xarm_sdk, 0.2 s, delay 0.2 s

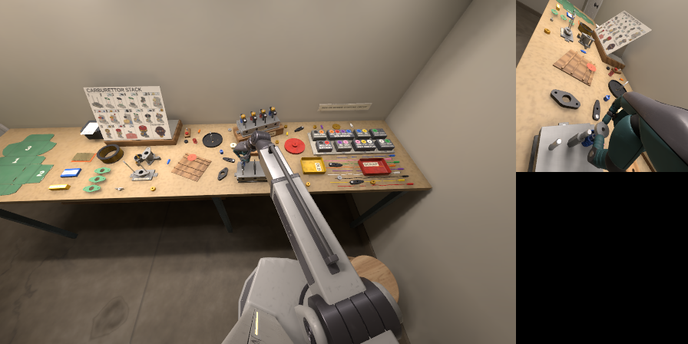R 556 480 951, -1 0 -100, 30 95 -1, 5, tips 18 29 104, 18 65 105, 7 32 69, -8 29 64, -17 31 57. Base. Camera 22 197 1678, 54 19 -82, 34 -94 0
arm.set_servo_cartesian([555.9, 479.6, 951.0, -179.5, -0.6, 162.3])
arm.set_gripper_position(42)
arm.move_thumb(17.9, 29.0, 104.5)
arm.move_index(18.3, 64.9, 104.8)
arm.move_middle(6.9, 32.3, 69.3)
arm.move_ring(-7.7, 28.9, 64.2)
arm.move_little(-17.0, 30.9, 56.7)
base.move(0.0, 0.0, 0.0)

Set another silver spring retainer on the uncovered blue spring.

arm.set_servo_cartesian([557.1, 478.4, 947.5, -179.6, -0.8, 162.1])
arm.set_gripper_position(0)
arm.move_thumb(18.5, 32.2, 102.8)
arm.move_index(18.9, 60.5, 103.1)
arm.move_ring(-7.9, 29.1, 62.8)
arm.move_little(-16.5, 30.9, 57.4)
